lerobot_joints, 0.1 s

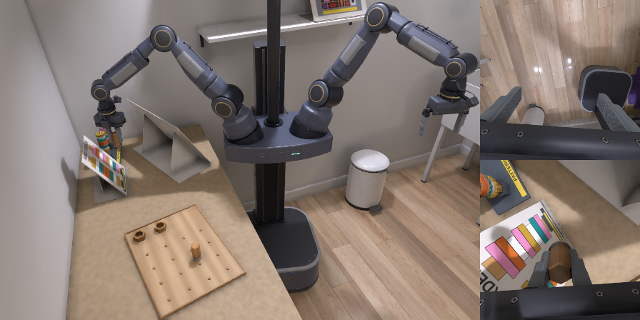R joints 114 23 34 82 -17 60 -66, 68 -683 1010, 0 1 -100, 21 98 1, 25. L joints 31 13 -2 83 -17 73 -29, 387 497 1120, 0 0 -100, 0 -100 0, 110. Torso joints 587. Base. Camera 1331 -228 1730, -82 4 -57, 8 100 -5
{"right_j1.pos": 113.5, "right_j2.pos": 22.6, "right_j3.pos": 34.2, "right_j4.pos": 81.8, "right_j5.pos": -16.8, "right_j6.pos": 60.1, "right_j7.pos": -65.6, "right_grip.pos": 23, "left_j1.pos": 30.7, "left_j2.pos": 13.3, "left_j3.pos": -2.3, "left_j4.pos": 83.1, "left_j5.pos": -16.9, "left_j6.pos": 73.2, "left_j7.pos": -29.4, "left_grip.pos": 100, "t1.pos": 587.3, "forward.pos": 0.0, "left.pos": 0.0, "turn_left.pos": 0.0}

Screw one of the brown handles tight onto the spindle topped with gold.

{"right_j1.pos": 114.9, "right_j2.pos": 25.9, "right_j3.pos": 32.0, "right_j4.pos": 73.3, "right_j5.pos": -15.3, "right_j6.pos": 64.5, "right_j7.pos": -81.8, "right_grip.pos": 0, "left_j1.pos": 30.6, "left_j2.pos": 13.3, "left_j3.pos": -2.3, "left_j4.pos": 83.1, "left_j5.pos": -16.9, "left_j6.pos": 73.3, "left_j7.pos": -29.4, "left_grip.pos": 100, "t1.pos": 586.9, "forward.pos": 0.0, "left.pos": 0.0, "turn_left.pos": 0.0}
